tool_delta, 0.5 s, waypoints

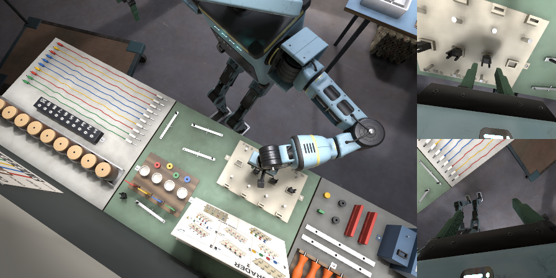R -315 725 764, 0 100 0, -66 0 75, 110. L 208 1005 192, 1 100 0, -87 1 49, 40. Base. Camera 1107, 0 95 31, 100 0 0

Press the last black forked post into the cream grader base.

R501502501500500500500 L501502500500500500500 B545456519
